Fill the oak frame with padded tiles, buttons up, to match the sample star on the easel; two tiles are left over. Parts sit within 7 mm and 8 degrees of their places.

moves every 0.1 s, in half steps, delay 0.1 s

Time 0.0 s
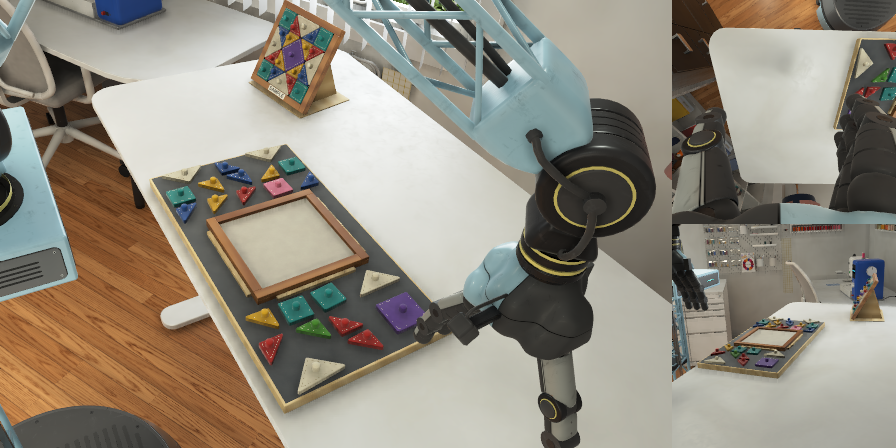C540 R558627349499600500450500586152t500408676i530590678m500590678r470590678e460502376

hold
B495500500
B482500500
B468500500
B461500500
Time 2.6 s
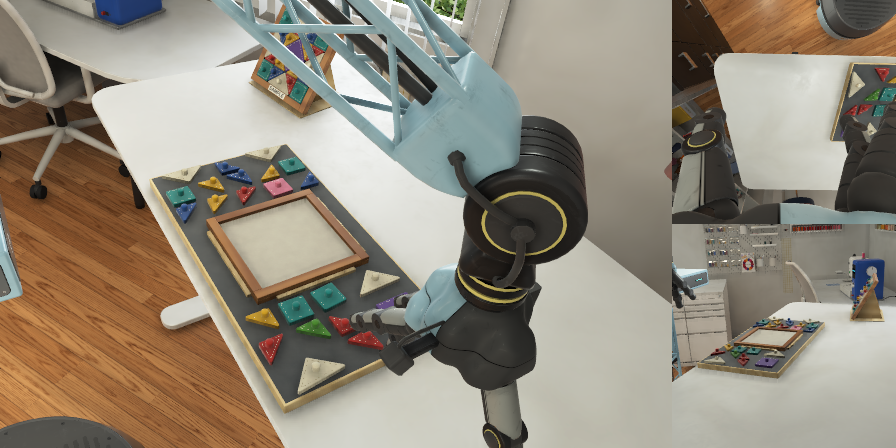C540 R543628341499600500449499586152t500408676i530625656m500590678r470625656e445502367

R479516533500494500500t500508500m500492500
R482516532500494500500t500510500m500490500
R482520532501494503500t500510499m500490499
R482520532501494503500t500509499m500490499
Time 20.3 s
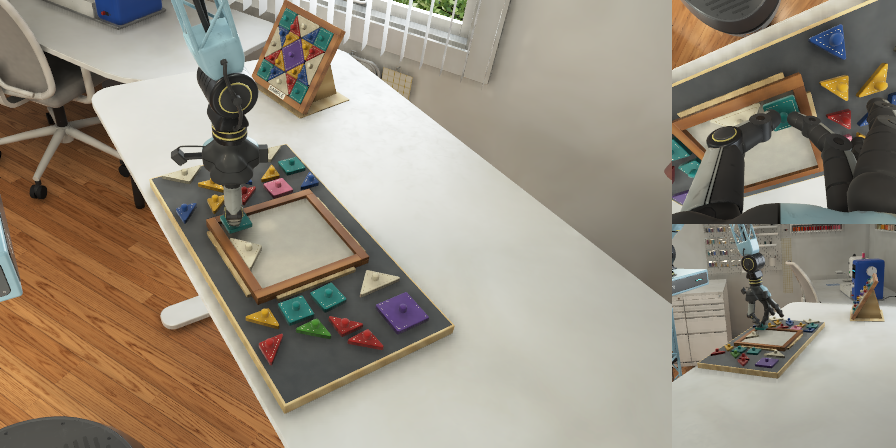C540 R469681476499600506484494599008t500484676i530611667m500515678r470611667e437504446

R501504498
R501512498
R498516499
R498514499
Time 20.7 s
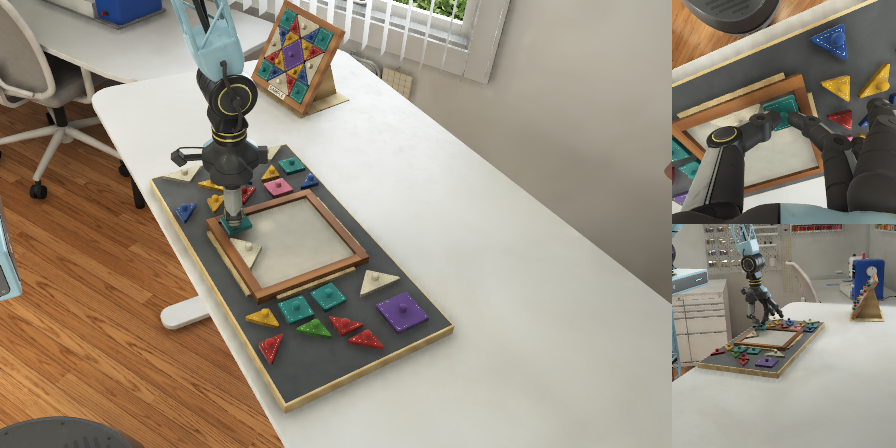C540 R469683476500600506484494599008t500484676i530611667m500515678r470611667e438505447

R496510500
R496506500
hold
R498500499
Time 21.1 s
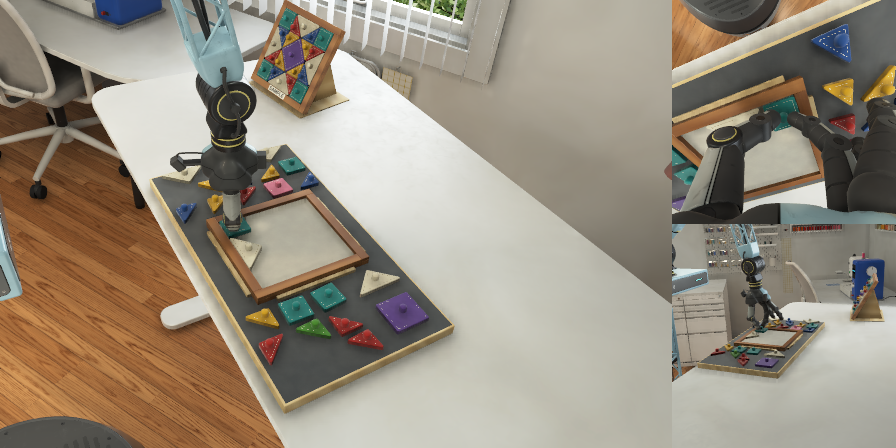C540 R468685476499600506484494599008t500484676i530611667m500515678r470611667e439506448

hold
hold
Rt500503499i500499501m500495498r500499501
R500498500t500501499i500499500m500498499r500499500
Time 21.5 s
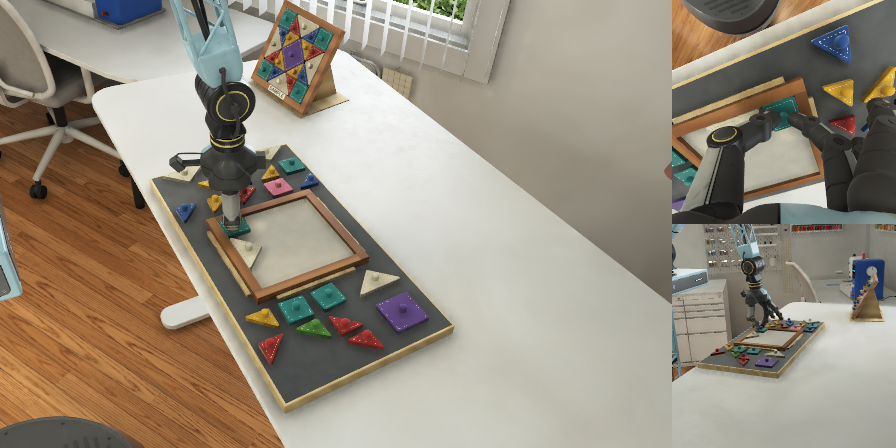C540 R468685476499600506484494599008t500484676i530611667m500515678r470611667e439506447

Rt500499500i500500499m500501500r500500499
Ri500501499r500501499
R500498500t500499500m500501500
R500494500t500499500m500501500
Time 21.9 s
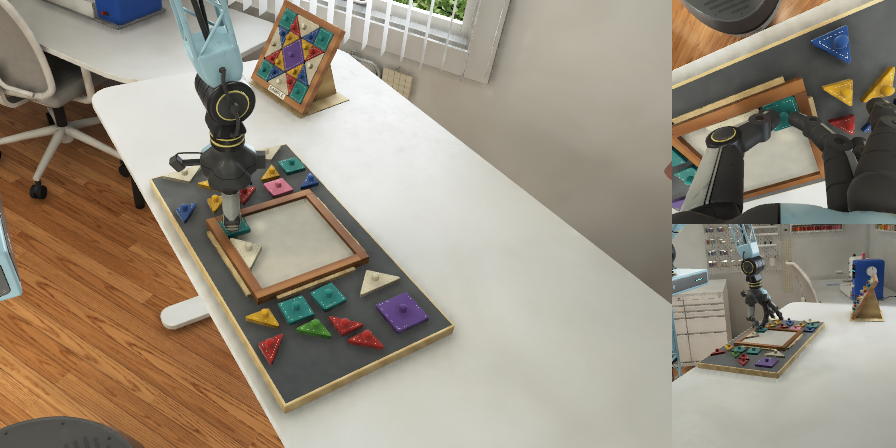C540 R468685476499600506484494599010t500483676i530612667m500516679r470612667e439506447

R499484504t500497500i500504498m500503500r500504498
R492476510500498500500t500495500i500508494m500505500r500508494
R474476531500496500500i500509493r500509493
R456484556500494500500i500508494r500508494
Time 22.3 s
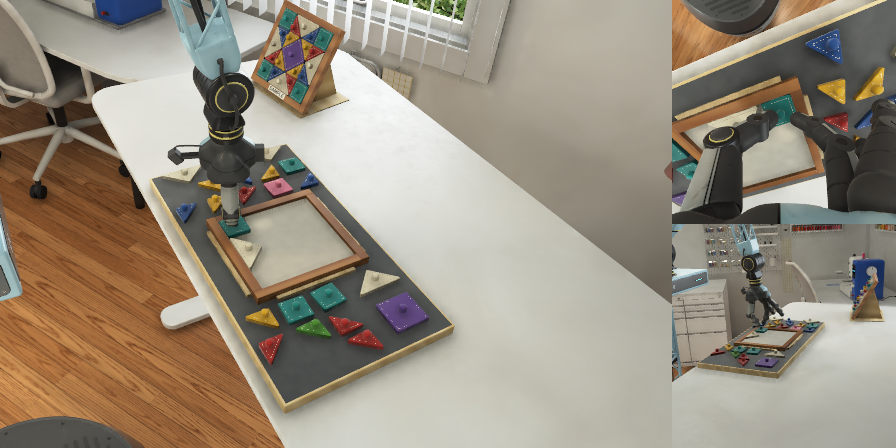C540 R465680479499600506483494598018t500479676i530619662m500520679r470619662e434503448

R446492572500492500500i500505496r500505496
R440496576499492502500i500503498r500503498
R440498576499494502500
R440500576500494500500
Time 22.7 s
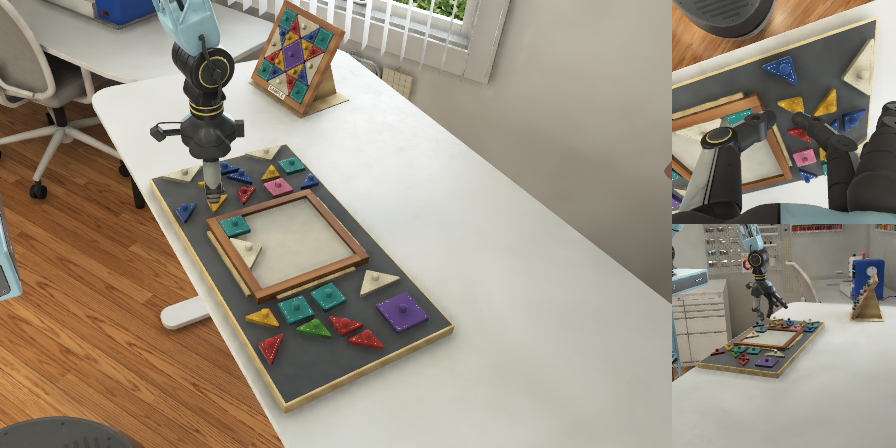C540 R453679495499600506478494597020t500477676i530624657m500521679r470624657e424503457

R439502578500492500500i500500499r500500499e450508548
R440502576502492501500i500502498r500502498e451510546
R443504573502492501500i500503497r500503497e457512542
R448508564500494500500i500503497r500503497e466514539
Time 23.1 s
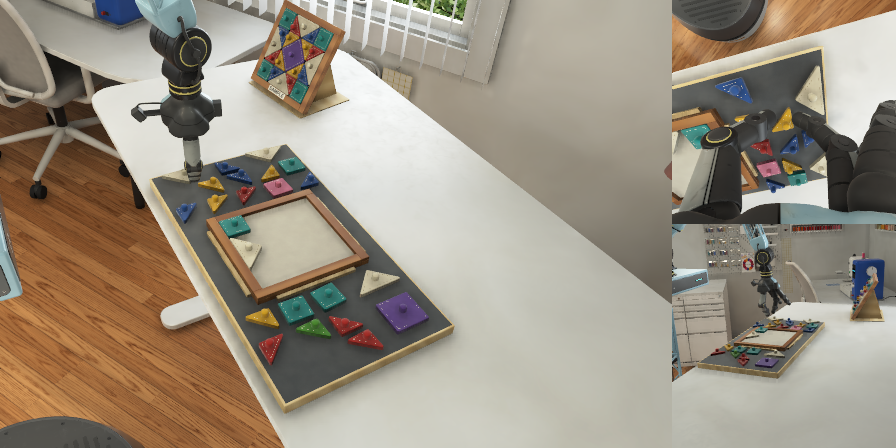C540 R442679509498600506473494596020t500477676i530622660m500521679r470622660e416504465

R464518546500496500500i500504496r500504496e482518532
R479522527502496501500e498518523
R493516508
hold
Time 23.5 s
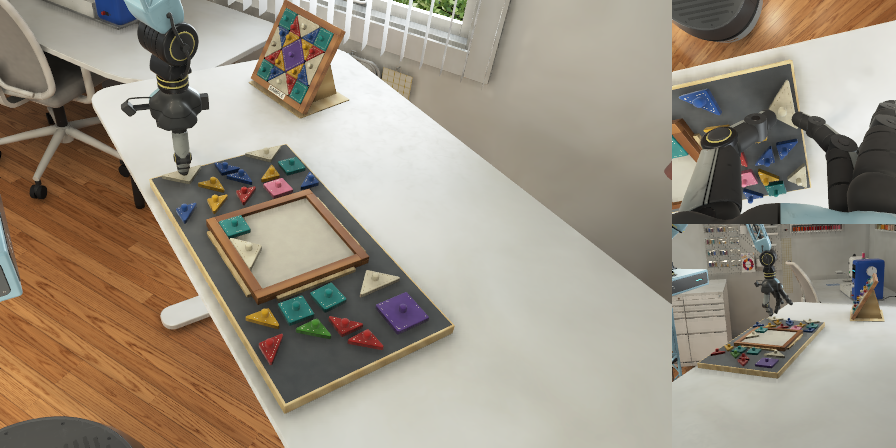C540 R435684518498600506470494595020t500477676i530621660m500521679r470621660e411509473

hold
R500498500
R500500500
R500510500
R503520499
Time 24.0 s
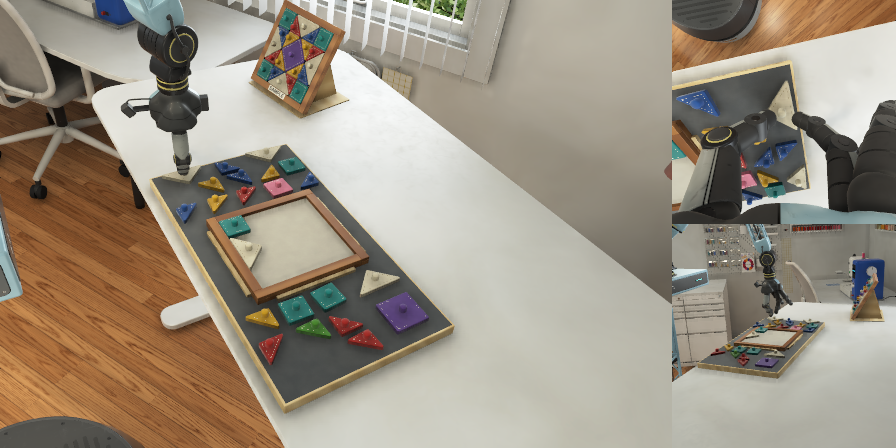C540 R435684518498600506470494595020t500477676i530621660m500521679r470621660e412509473

R503520499
R500514500
hold
R500502500
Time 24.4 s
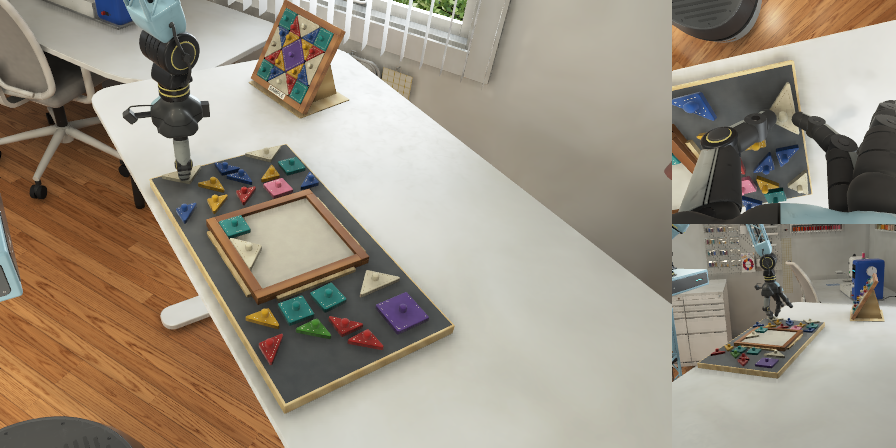C540 R435687518498600506470494595020t500478676i530621660m500521679r470621660e414511475

hold
Rm500499499
Rt500502500i500503497m500497499r500503497
Rt500505500m500494500
Rm500495500
Rt500505500m500495500
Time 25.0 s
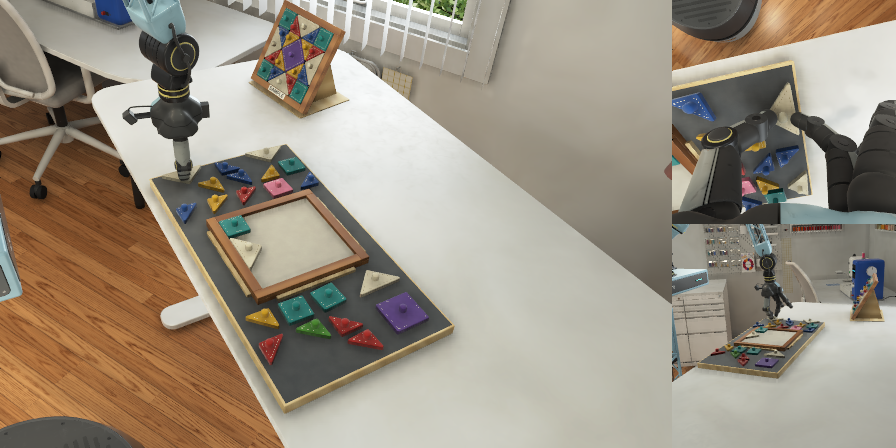C540 R435688518498600506470494595014t500480676i530621661m500517678r470621661e414511475

Rt500505500m500495500
Rt500499500m500495500
Rt500502499m500497498
Rt500503499i500501499m500496498r500501499
R500498500t500505499i500499501m500496498r500499501
R501480498i500498501r500498501
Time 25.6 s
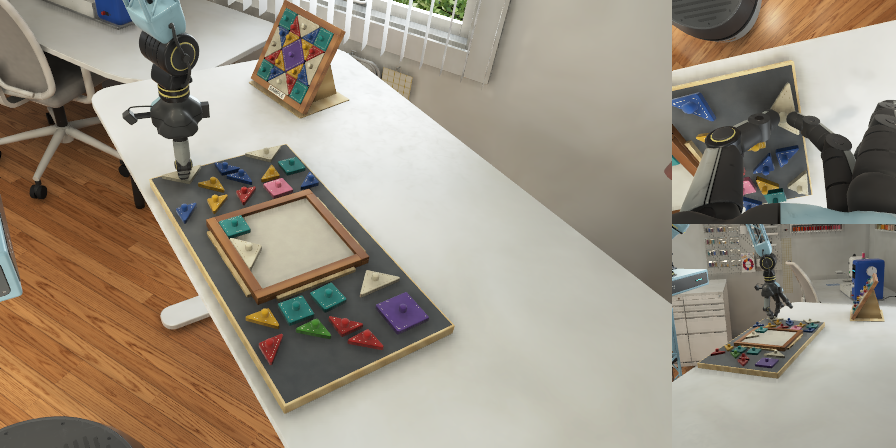C540 R435687518498600506470494595008t500482676i530619662m500514678r470619662e414511475

R506460496i500499501r500499501
R532452478
R560454460i500496503m500495498r500496503
R582470447500502500500i500498501r500498501
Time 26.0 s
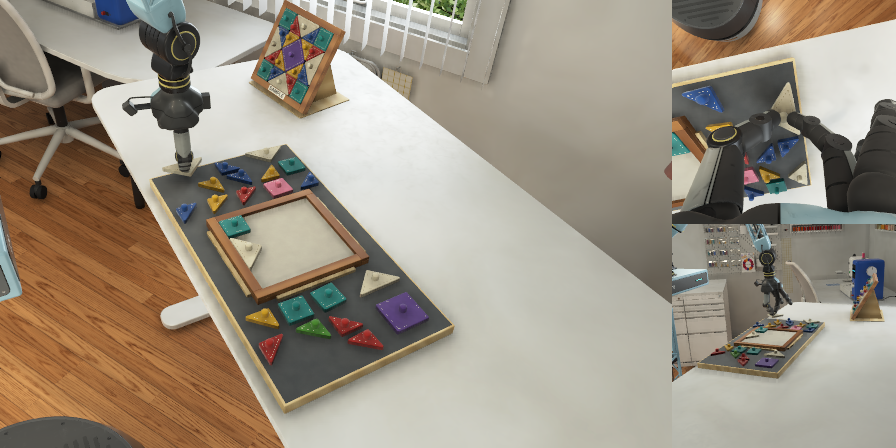C540 R437681516498600506469494595007t500483676i530619662m500514678r470619662e413507470

R590488442
R592498442i500498501r500498501
R592500442498502499500i500495503r500495503
R591500440e549504467
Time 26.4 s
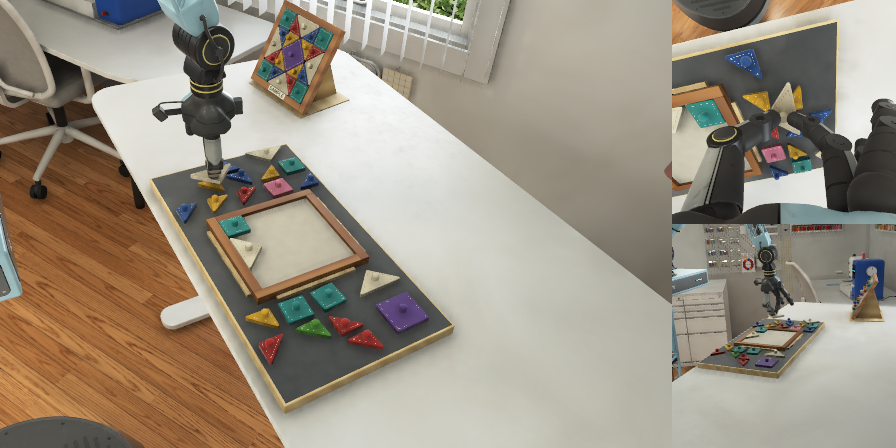C540 R459677503498600506470493595007t500483676i530614665m500514678r470614665e426504458

R590500442e549506465
R587502443e551510466
R582508447500502500500e547514471
R557518461
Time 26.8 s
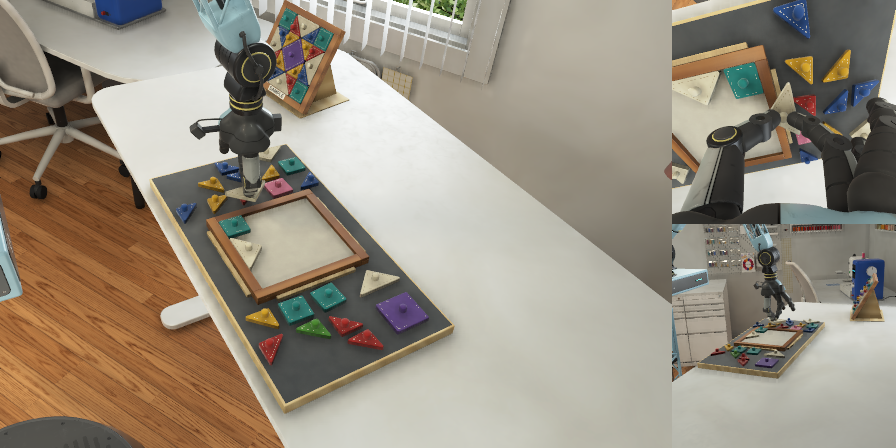C540 R478677490498600506471494596007t500483676i530611667m500514678r470611667e438506450

R529526479
R511518493
hold
hold
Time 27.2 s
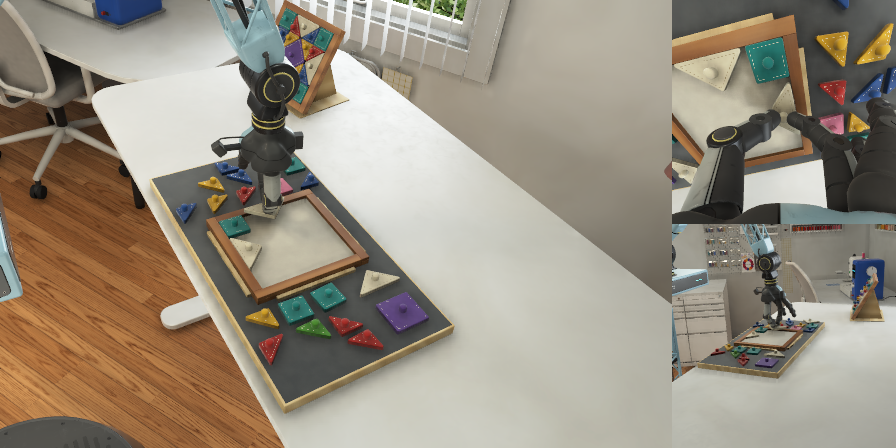C540 R484681486498600506472494596007t500483676i530611667m500514678r470611667e442509449

hold
R500508500
R500514500500502500500
R500516500
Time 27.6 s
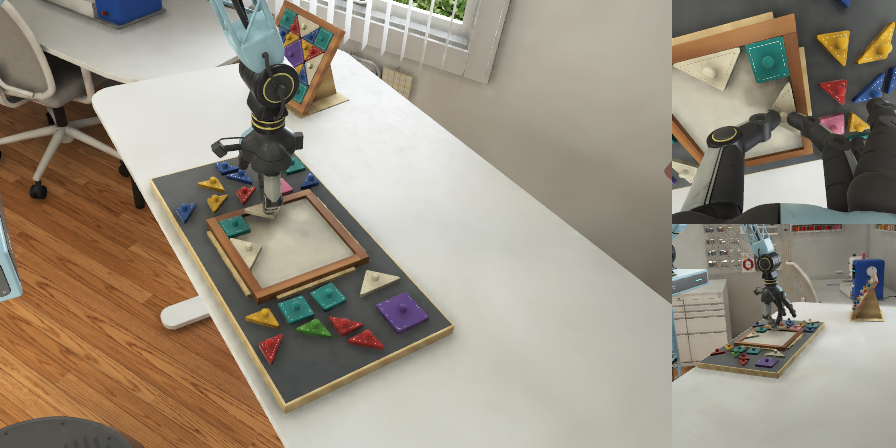C540 R484682486498600506472494596007t500483676i530611667m500514678r470611667e443510450

R497514501
R497510501
R497504501
R499502502
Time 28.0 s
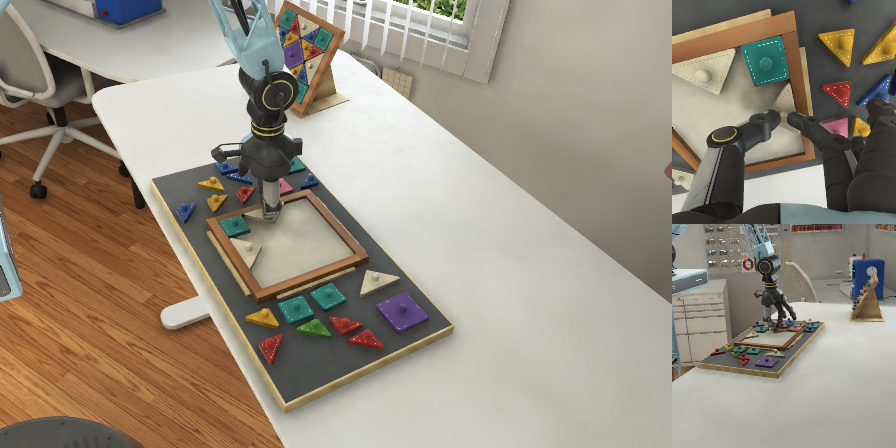C540 R483685486498600506473494596007t500483676i530611667m500514678r470611667e444512451

hold
hold
hold
R500498500t500503499m500496499
Rt500501500m500499500
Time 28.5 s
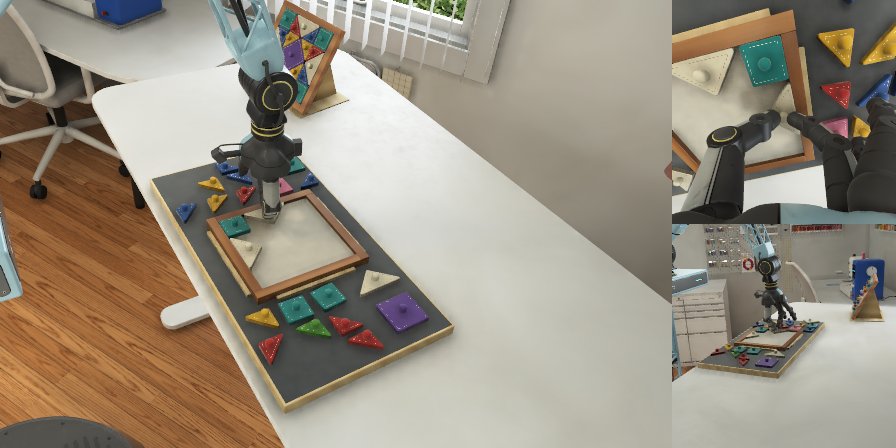C540 R483685487498600506473494596007t500483676i530611667m500514678r470611667e444512451

R500498500t500499500m500501500
hold
R500498500t500499500
R500494500t500499500m500501500
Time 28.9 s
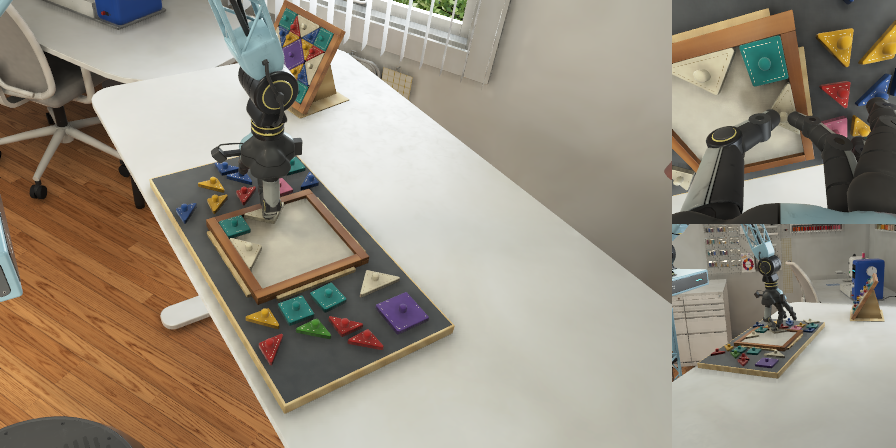C540 R483685487498600506473494596010t500482676i530611667m500515678r470611667e444511451

R500482504t500497500m500503500
R501472515500502500500t500495500i500507496m500505500r500507496
R508476548500504500500i500510493r500510493
R515486580500506500500i500509493r500509493
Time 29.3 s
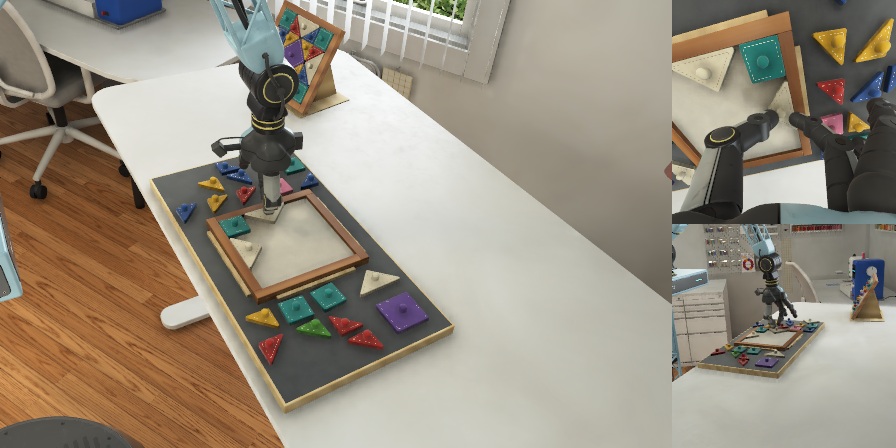C540 R484680489499600506474494596016t500479677i530616664m500519678r470616664e440510452

R518494601500508500500i500505495r500505495
R519498605500508500500t500500499i500505496r500505496
R519498603500506500500
R519502603500506500500e488538560
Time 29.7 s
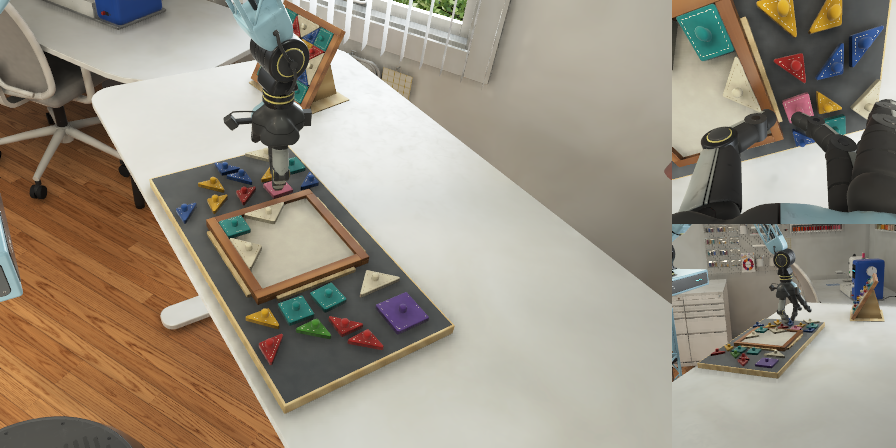C540 R488679511499600506479494598019t500477676i530620662m500520678r470620662e438516464

R518504601501508498500i500505496r500505496e488540560
R515508591503508499500e494542551
R512518564i500502498r500502498
R508524537503504499500
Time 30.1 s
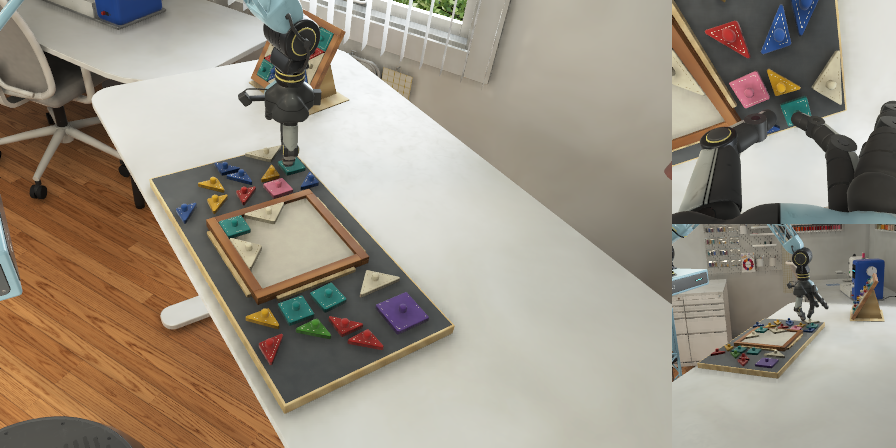C540 R492681531499600506484494599019t500478676i530624657m500520678r470624657e437525476

R505516515501502498500
R500504504
hold
hold
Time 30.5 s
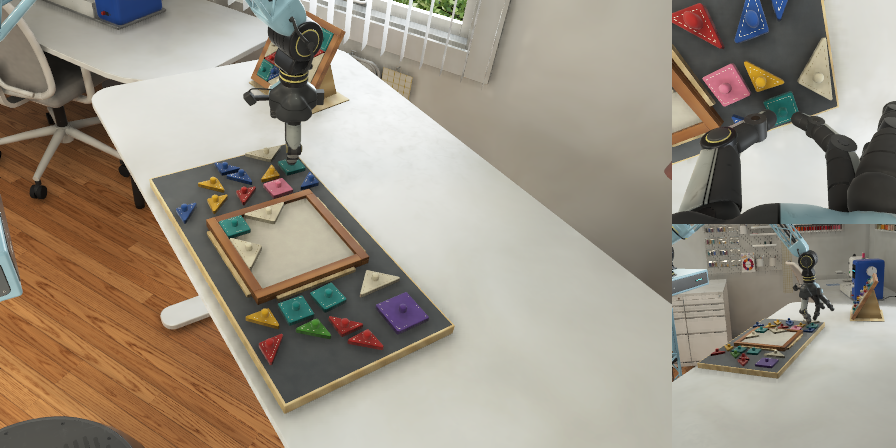C540 R492683535499600506485494599019t500478676i530624657m500520678r470624657e437528477

R500512500
R500522500
R500522500
R500514500
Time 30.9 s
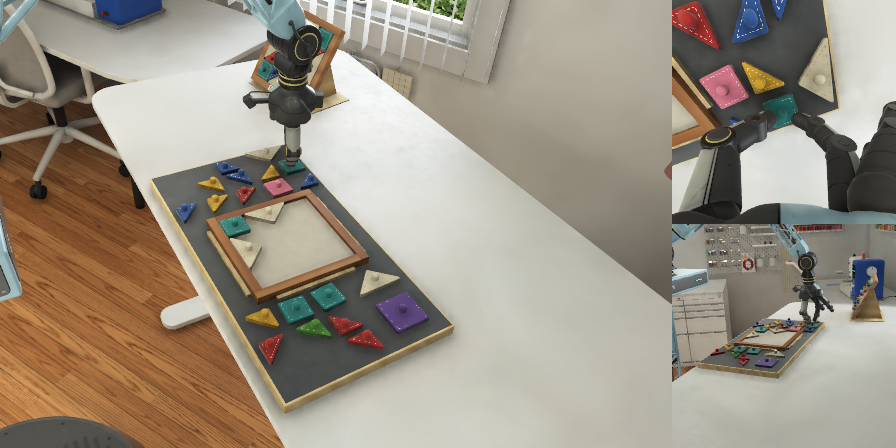C540 R492686535499600506485494599019t500478676i530624657m500520678r470625657e438529478

hold
hold
hold
hold
hold
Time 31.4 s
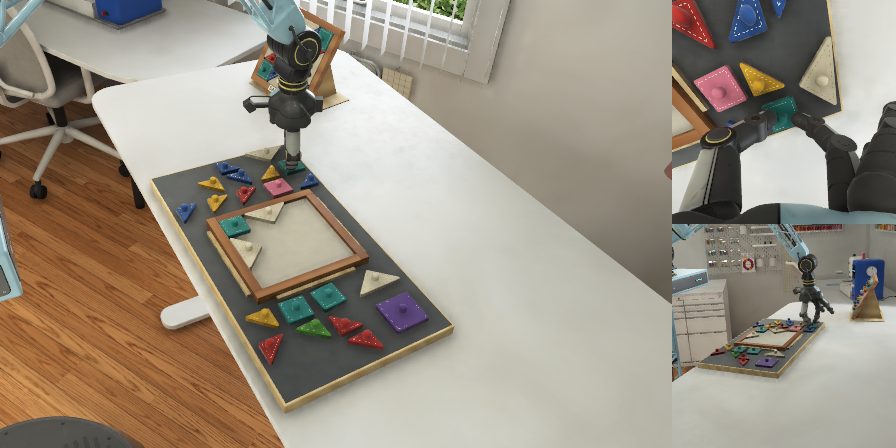C540 R492688535500600506485494599019t500478676i530624657m500520678r470624657e438530479

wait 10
Rm500498500
Rt500503500m500495499
Rt500504500m500494499
Rt500504500m500495500
Rt500504500m500496500
Rt500504500m500496500
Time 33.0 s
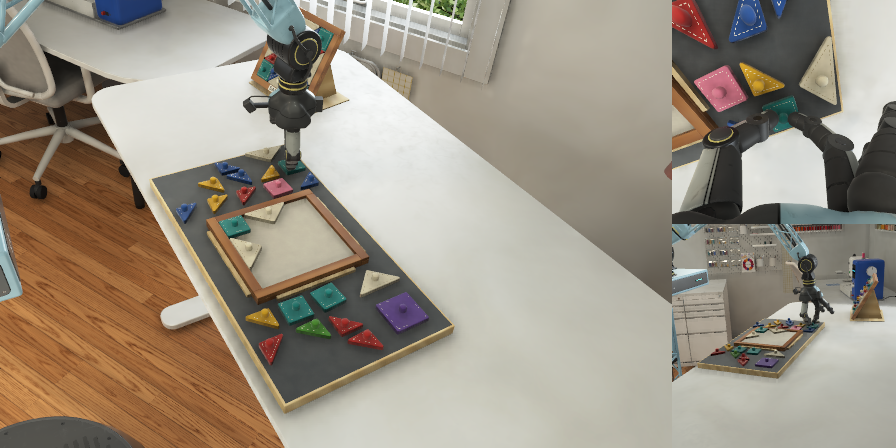C540 R492688535500600506485494599009t500482676i530624657m500514678r470624657e438530479

Rt500499500m500499500
Rt500502499i500497502m500495498r500497502
Ri500494505r500494505
R500488500t500503499i500492506r500492506
R501470498i500493505r500493505
R504454478i500494505r500494505
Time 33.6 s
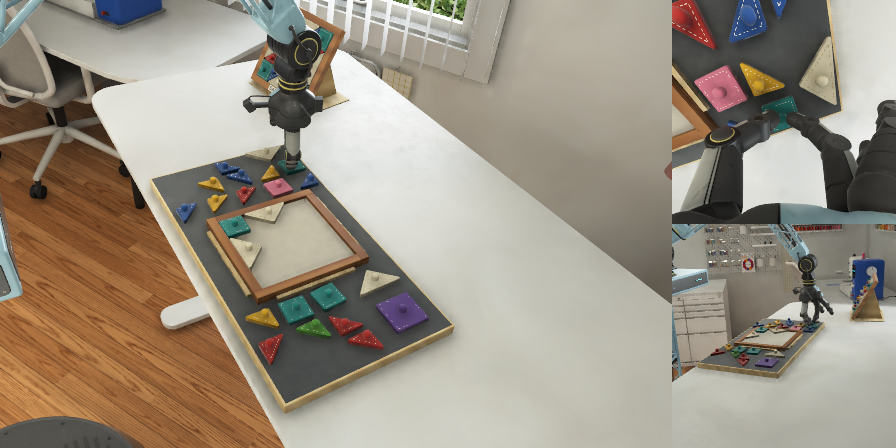C540 R492686535500600506485494599008t500482676i530618663m500513678r470618663e437528478

R510450450i500496503r500496503
R515462425i500496503r500496503
R516480410
R518494404
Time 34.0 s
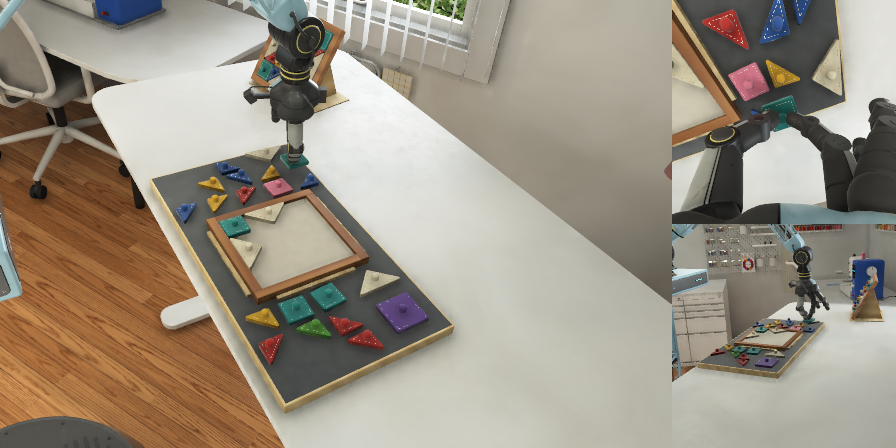C540 R494678525500600506485494599007t500482676i530613666m500513678r470613666e437521470

R519498403
R518502404e521480455
R516506410e520486458
R512516434e521498472
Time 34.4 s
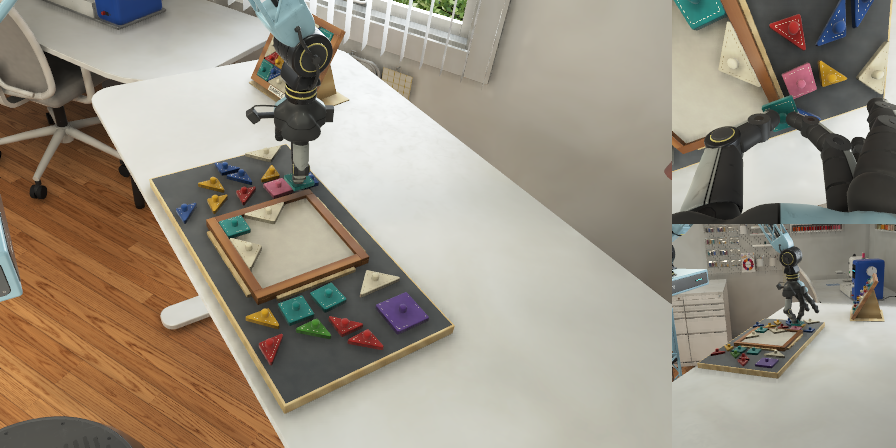C540 R498677504500600507485493599007t500482676i530612667m500513678r470612667e442515459

R507524464e519510490
R503520486e512512502
R501510496
hold
